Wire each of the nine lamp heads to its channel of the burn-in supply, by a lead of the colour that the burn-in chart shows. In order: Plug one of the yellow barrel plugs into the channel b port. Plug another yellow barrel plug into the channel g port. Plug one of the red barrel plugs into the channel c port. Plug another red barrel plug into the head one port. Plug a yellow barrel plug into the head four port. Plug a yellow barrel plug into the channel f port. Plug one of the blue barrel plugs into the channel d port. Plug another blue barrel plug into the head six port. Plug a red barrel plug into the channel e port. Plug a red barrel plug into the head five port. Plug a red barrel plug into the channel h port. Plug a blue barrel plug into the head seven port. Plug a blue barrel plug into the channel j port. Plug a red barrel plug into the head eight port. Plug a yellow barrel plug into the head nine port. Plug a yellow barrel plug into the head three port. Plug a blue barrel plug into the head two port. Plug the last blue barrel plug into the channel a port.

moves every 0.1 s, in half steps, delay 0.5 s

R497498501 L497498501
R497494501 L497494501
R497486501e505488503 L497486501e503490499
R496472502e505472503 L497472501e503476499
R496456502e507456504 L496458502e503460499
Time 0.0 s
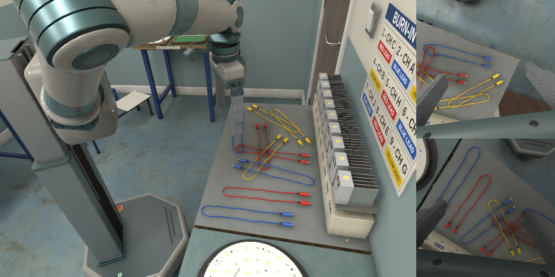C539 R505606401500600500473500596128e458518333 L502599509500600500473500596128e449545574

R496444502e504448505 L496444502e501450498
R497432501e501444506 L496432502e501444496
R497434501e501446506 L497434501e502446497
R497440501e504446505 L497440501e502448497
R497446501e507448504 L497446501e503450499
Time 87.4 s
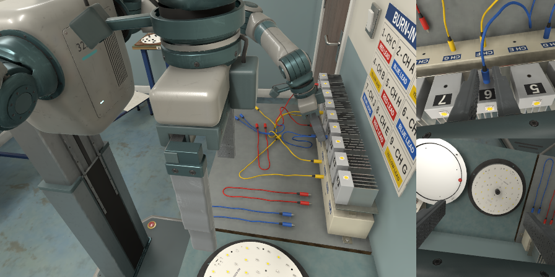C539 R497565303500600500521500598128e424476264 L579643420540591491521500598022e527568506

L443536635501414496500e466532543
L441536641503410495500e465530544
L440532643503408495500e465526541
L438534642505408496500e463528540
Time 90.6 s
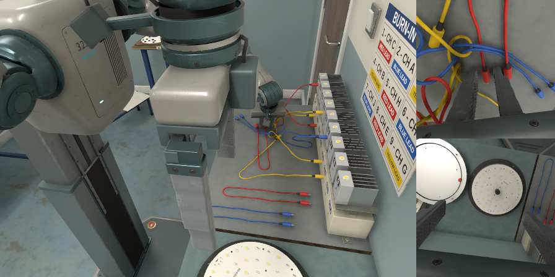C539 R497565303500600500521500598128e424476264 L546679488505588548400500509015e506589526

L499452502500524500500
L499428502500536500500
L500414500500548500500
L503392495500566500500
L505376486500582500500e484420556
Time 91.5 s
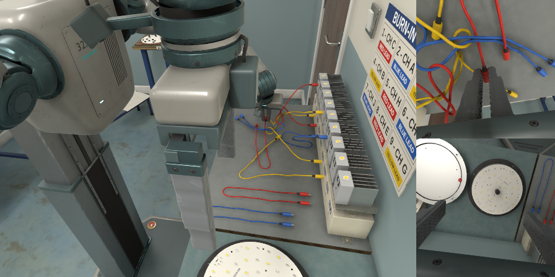C539 R497565303500600500521500598128e424476264 L547667488516588545405501532011e505583531

L556452374501576498500e546480461
L560482364501562498500
L559514366501554498500
L555542373498548499500
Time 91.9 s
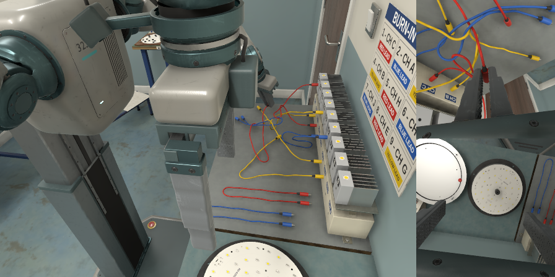C539 R497565303500600500521500598128e424477264 L550645481538587530436501577011e501570540

L544578395498542499500
L534606421498536499500e521554447
L524620454499528497500e507554464
L523616477498522499500e500548476
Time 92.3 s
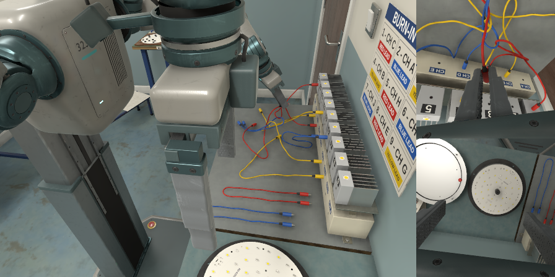C539 R497565303500600500521500598128e424476264 L560637460548587512476500597011e508565535

L532598488498522499500e497536483
L546574490498526499500e500522486
L550550490498526499500e505510486
L544532491498522499500e508502488
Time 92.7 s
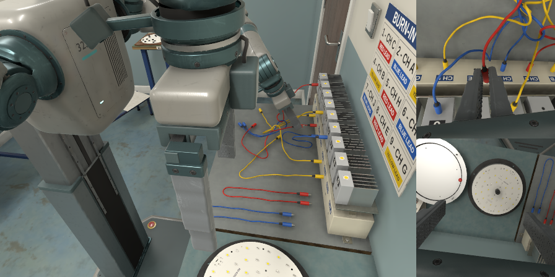C539 R497565303500600500521500598128e424476264 L568651442549587501500499600011e515572524

L528514495
L514504497
L504500501500502500500
L499498502
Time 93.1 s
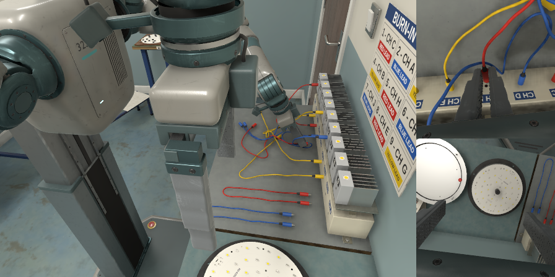C539 R497565303500600500521500598128e424476264 L574667439549587493514499599011e515579520

hold
hold
hold
L504500501500498500500
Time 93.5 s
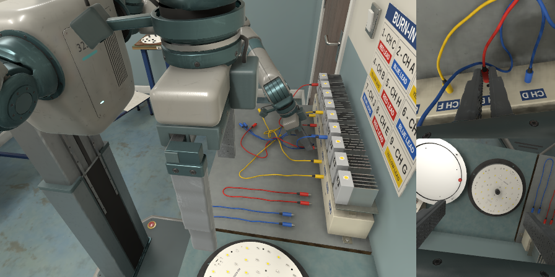C539 R497565303500600500521500598128e424477264 L579670438549587489522500598011e516579518

L510500500
L514500497
L516498498500498500500
L514498497
L514498497
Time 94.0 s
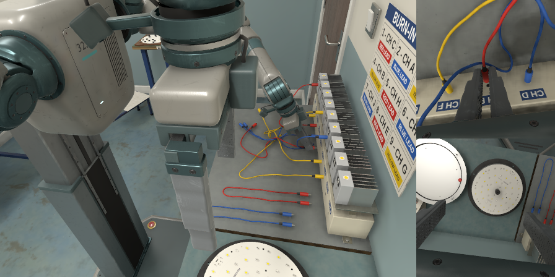C539 R497565303500600500521500598128e424477264 L579670438548587489522500597011e516579518

L516496498
L518496498
L521496497
L521496497
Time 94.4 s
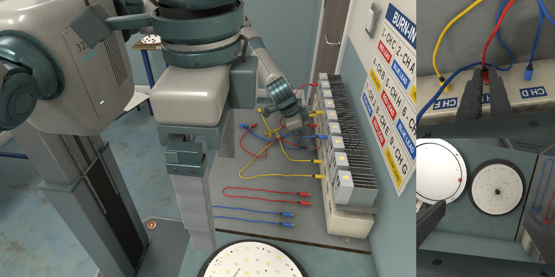C539 R497565303500600500521500598128e424477264 L582670438548587490521500598011e517579517

hold
hold
L502498501
L495498504
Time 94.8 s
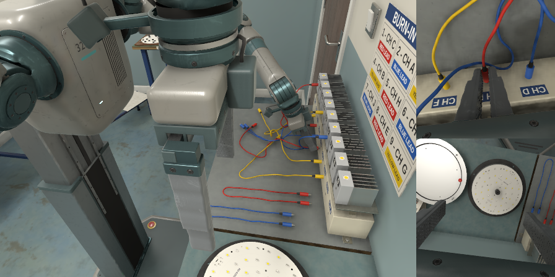C539 R497565303500600500521500598128e424477264 L583670437547588490521500598011e518579516

L492498504
hold
L493498503
hold
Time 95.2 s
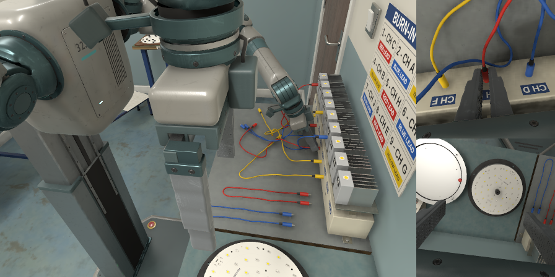C539 R497565303500600500521500598128e424477264 L584670437547588490521500598011e519578515

hold
hold
L497498501500500500500
hold
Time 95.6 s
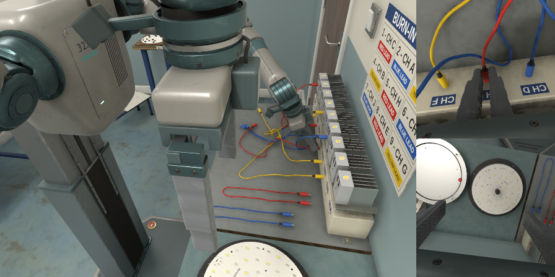C539 R498565303500600500521500598128e424477264 L584670437549587489521500598011e518579516

hold
hold
L497498501
hold
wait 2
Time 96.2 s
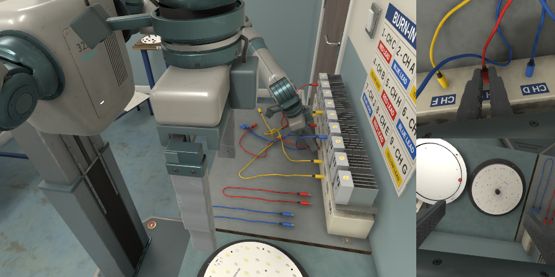C539 R497565303500600500521500598128e424477264 L584670437549587489521500598011e518579516

L497498501500500500511
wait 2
L499498502
L496494502
L485478504
L474458507
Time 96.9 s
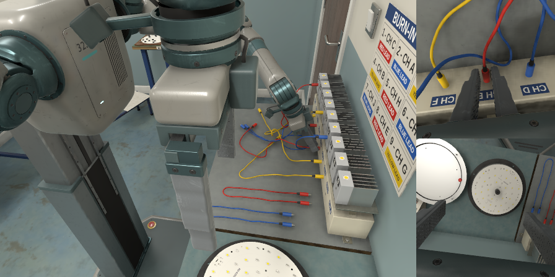C539 R497565303500600500521500598128e424477264 L584670437549587489521500598022e518579516

L468440508
L471428507500500500503
L480408501e505452518
L487390491
L487376472501500503500
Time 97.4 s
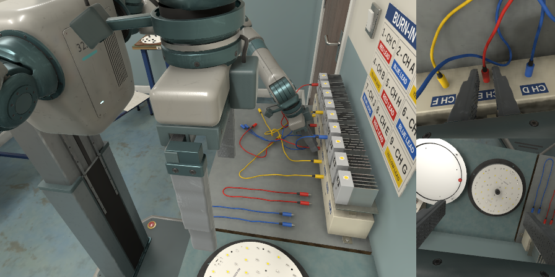C539 R497565303500600500521500598128e424477264 L583669437549587489521500598022e518579516

L479378449
L468398418501500506500e545458444
L459428393503500507500e555474414
L454464375503500507500e558494392
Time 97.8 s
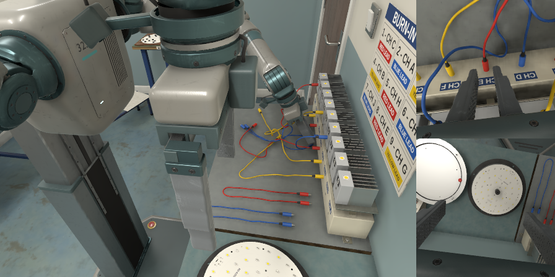C539 R497565303500600500521500598128e424477264 L579658438549587489521500598025e516574521

L452496367503500507500e554514377
L453528369501500506500e543532375
L453552377501500506500e532544377
L455574388501500506500e521554384
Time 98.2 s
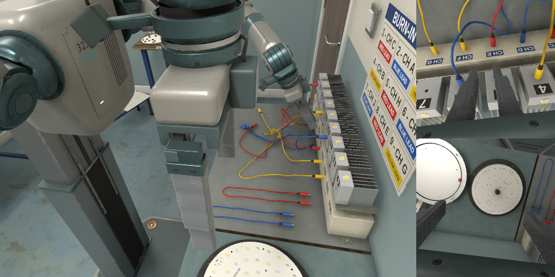C539 R497565303500600500521500598128e424477264 L576638431548587489521500598025e521565519

L460590398
L466600412501500503500
L470604427501500503500
L477596448
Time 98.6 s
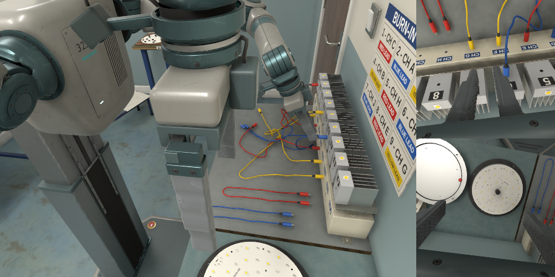C539 R497565303500600500521500598128e424476264 L568635409544589490521500598025e530565499

L485584468e485550461
L491568484e487536479
L496552495
L497530501
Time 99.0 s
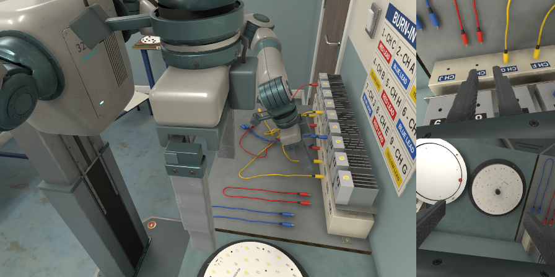C539 R497565303500600500521500598128e424477264 L562650391542591492521499598025e532575480

hold
hold
L499498502499500502500
hold
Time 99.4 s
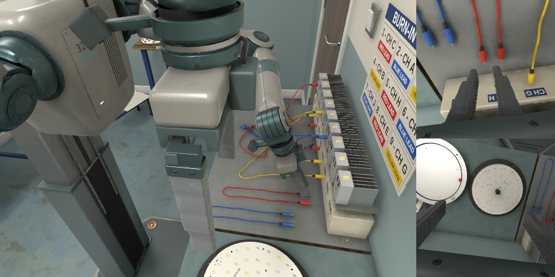C539 R497565303500600500521500598128e424477264 L559665383541591492521499598025e530585472

L499498502
hold
hold
hold
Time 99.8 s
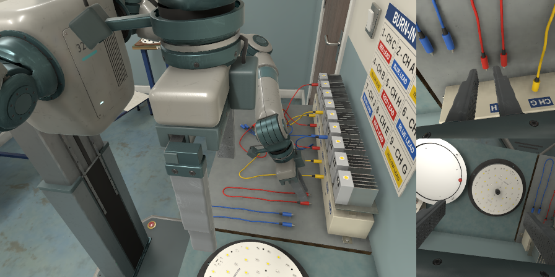C539 R497565303500600500521500598128e424477264 L559669383541591492521499598025e529587471

L498498503
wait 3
L501514503
L503530502498502499500
L503540502
L502540501
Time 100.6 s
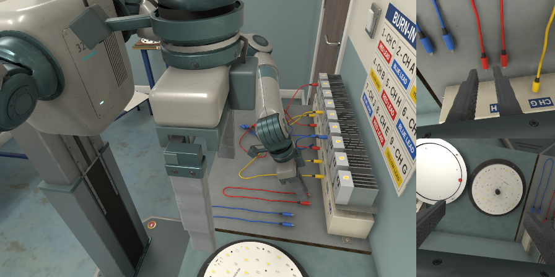C539 R497565303500600500521500598128e424477264 L559669383540591491521500598025e529587471

L502532501
L499524502
L499514502
hold
hold
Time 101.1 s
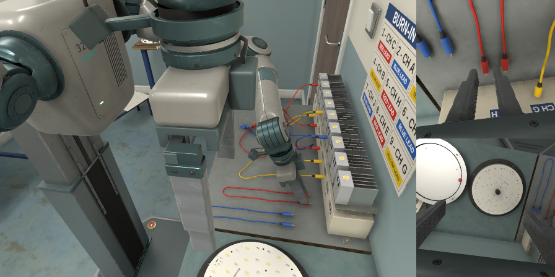C539 R497565303500600500521500598128e424477264 L559674383540591491522500598025e528589471

hold
L499498502501500498475
hold
hold
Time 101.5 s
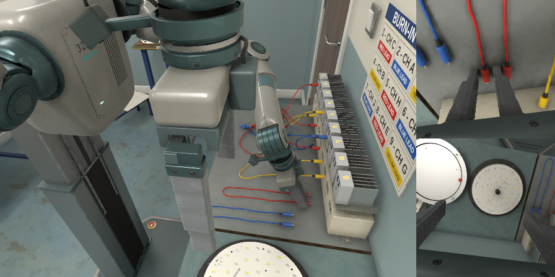C539 R497565303500600500521500598128e424477264 L560679383540591491522500598025e527592471

hold
hold
hold
L499474504e508482503
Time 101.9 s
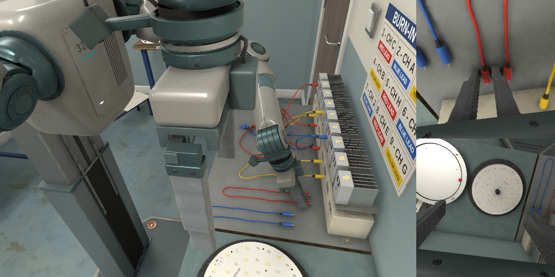C539 R497565303500600500521500598128e424477264 L560679383541591491522500598012e527593470

L500450507e514468507
L502428516e519456518
L502418526
L504400544
L508386563
L510378582e513422584
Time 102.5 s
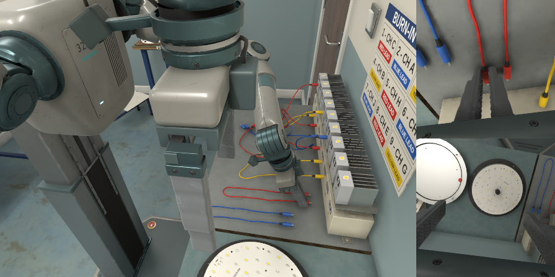C539 R497565303500600500521500598128e424477264 L560677383541591491522500598011e527592470

L512378593e507418594
L514392608e495424608
L517414625501500503500e479436621
L519450640e462456631
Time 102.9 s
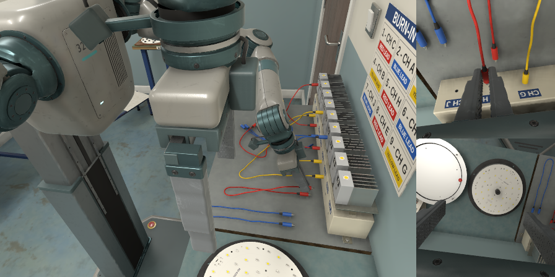C539 R497565303500600500521500598128e424477264 L560662388541591491522500598011e530584475

L521480652e448468634
L522502650500500500500e440478628
L527512639e439486611
L542518603e457490575
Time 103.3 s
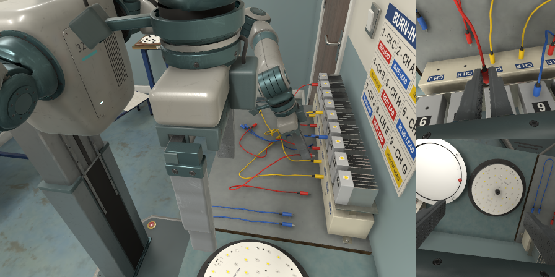C539 R497565303500600500521500598128e424477264 L563643404541591491522500598011e531571491

L558520564
L563516525
L555510504
L534504496
